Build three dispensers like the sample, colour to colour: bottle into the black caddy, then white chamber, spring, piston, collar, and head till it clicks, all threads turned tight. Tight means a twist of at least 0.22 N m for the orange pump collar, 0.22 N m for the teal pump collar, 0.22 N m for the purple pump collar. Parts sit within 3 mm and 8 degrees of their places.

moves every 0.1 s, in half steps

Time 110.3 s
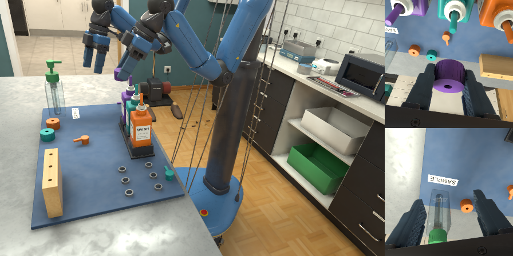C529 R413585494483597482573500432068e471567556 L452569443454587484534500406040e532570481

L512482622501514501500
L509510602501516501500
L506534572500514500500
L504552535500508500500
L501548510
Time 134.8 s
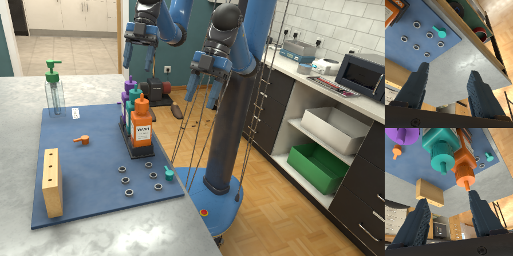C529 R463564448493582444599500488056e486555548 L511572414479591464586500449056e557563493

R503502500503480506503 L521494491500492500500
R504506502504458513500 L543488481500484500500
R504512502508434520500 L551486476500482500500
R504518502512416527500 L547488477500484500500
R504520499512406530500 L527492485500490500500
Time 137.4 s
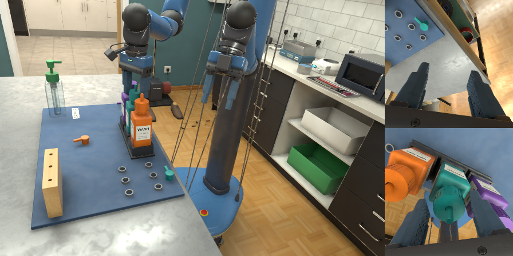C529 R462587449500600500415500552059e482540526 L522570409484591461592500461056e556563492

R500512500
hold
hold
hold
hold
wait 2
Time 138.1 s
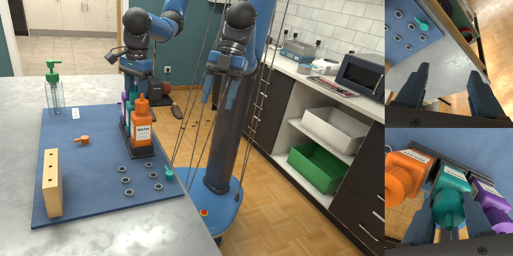C529 R462588449499600500415500552040e482541526 L521570409484591461592500461056e556563492

R500500500499530499500
R500500500499564499500
R500500500500592500500
R500500500500608500500
R500500500500616500500
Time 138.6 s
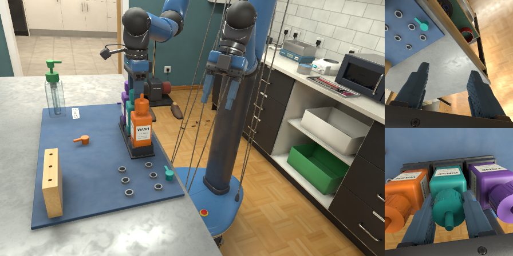C529 R462589449500600500453500588040e482540526 L522570409484591461592500461056e556563492

R500500500499618499500
R500500500499618499500
R501500499500618500500
R500500497500618500500
R499500499499618501500
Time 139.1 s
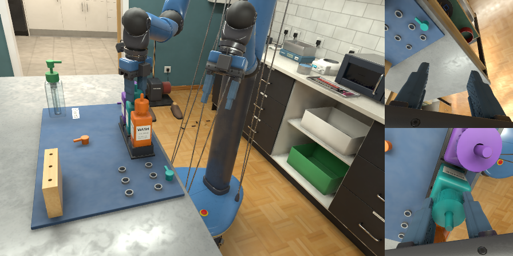C529 R462589449500600501567500575040e482540526 L521570409484591461592500461056e556563492

R500500500499618501500
R500500500499618501500
R499500499499618501500
R499500499499618501500
R499500499499620501500
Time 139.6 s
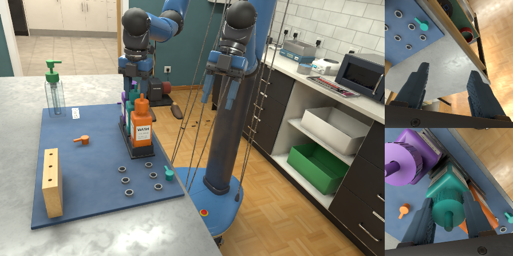C529 R462589449500600501599500484040e482540526 L522570409484591461592500461056e556563492

R500500500499618501500
R500500500499618501500
R499500499499618501500
R499500499500618500500
R499500501500618500500
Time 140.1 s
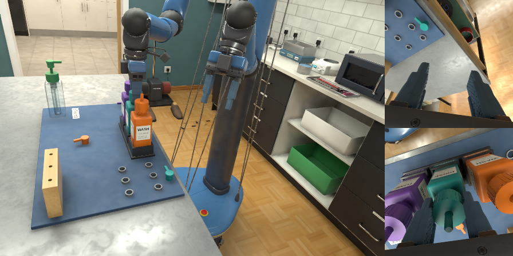C529 R462589449500600500519500402040e482540526 L522570409484591461592500461056e556563492

R499500501499618501500
R500500500499618501500
R500500500501618501500
R500500500500618500500
R500500500500612500500
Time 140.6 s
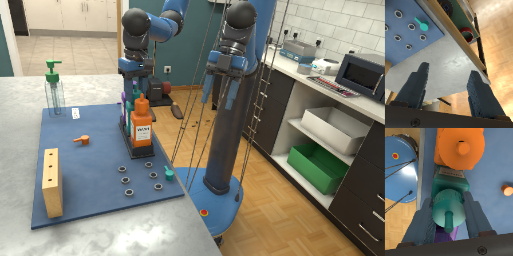C529 R462589449500600500420500440040e482541526 L522570409484591461592500461056e556563492

R500500500500600500510
R500500500500572500500
R500500500500538500500
R500500500500490500500
R500500500500444500500
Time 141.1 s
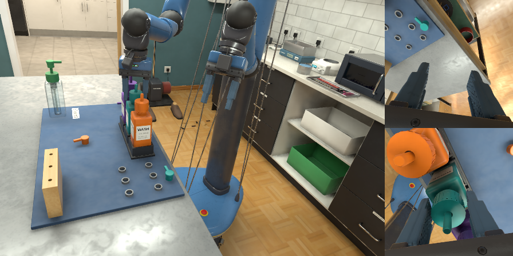C529 R462589449500600500401500485050e482540526 L521570409484591461592500461056e556563492

R500498500500410500500
R500498500500392500500
R501498501500384500500
R501500501500382500500
R500500500500382500500
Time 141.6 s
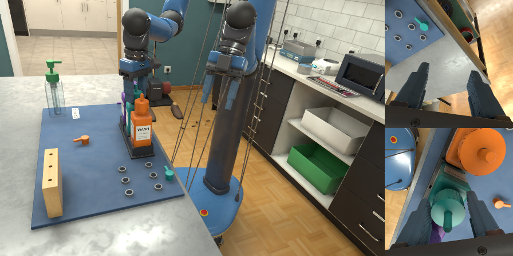C529 R462589449500600500458500409050e482540526 L521570409484591461592500461056e556563492

R500500500500382500500
R500500500500382500500
R500500500500382500500
R500500500500382500500
R500498500500382500500
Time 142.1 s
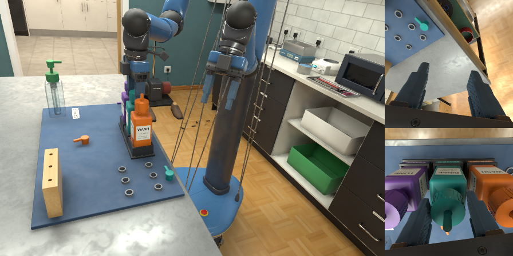C529 R462589449500600500563500423050e482540526 L521570409484591461592500461056e556563492

R501498501500382500500
R501500501500382500500
R500500500500382500500
R499500501500382500500
R499498501500382500500
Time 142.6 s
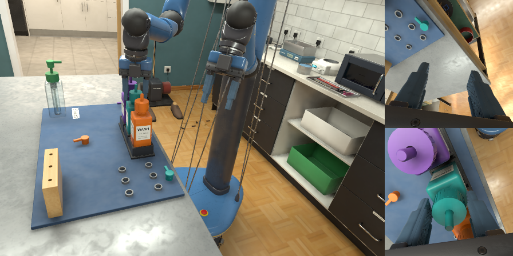C529 R462589449500600500597500523050e482541526 L522570409484591461592500461056e556563492

R500500500500382500500
R500500500500382500500
R500500500500384500500
R500498500499390501500
R500498500499400501486
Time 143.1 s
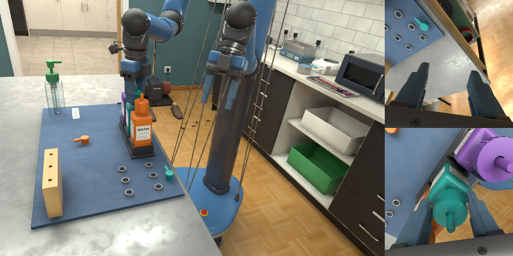C529 R462589449500600500525500597050e482541526 L521570409484591461592500461056e556563492

R501500501500428500500
R501500501500456500500
R500500500500480500500
hold
hold
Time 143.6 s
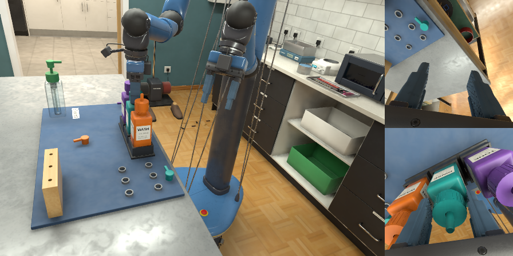C529 R462589449500600500487500599050e482541526 L521570409484591461592500461056e556563492

hold
hold
hold
hold
hold
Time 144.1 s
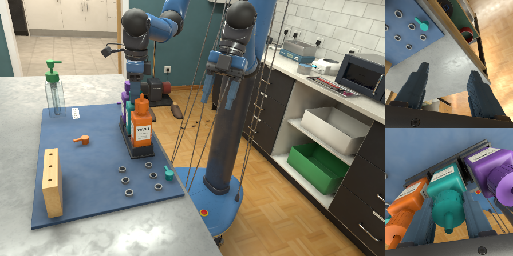C529 R462589449500600500487500599040e482541526 L521570409484591461592500461056e556563492

R500498500500530500495
R500498500500564500500
R500500500500592500500
R501500501500608500500
R501500501500616500500
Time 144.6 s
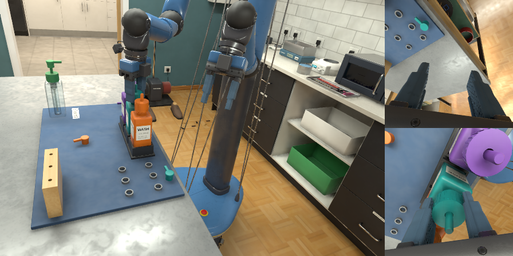C529 R462589449500600500558500582040e482541526 L521570409484591461592500461056e556563492

R500500500500618500500
R501500499500618500500
R501500499500618500500
R500500500499618499500
R500500500499618499500
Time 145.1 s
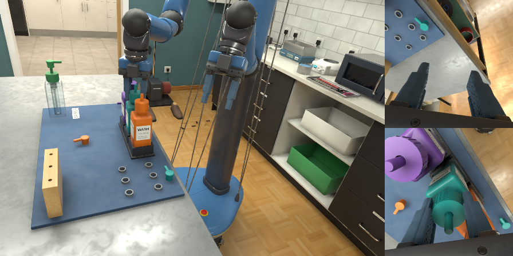C529 R462589449500600500599500484040e482540526 L521570409484591461592500461056e556563492

R501500499499618499500
R501500499499618501500
R500500497497618500500
R499500499497618500500
R499500499497618500500
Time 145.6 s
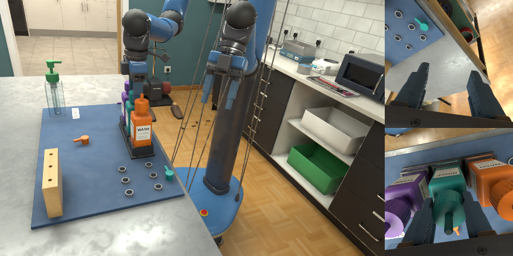C529 R462589449500600501529501404040e482540526 L522570409484591461592500461056e556563492

R499498499497618500500
R499498499499618501500
R500500500499618501500
R500500500499620501500
R500500500499618501500
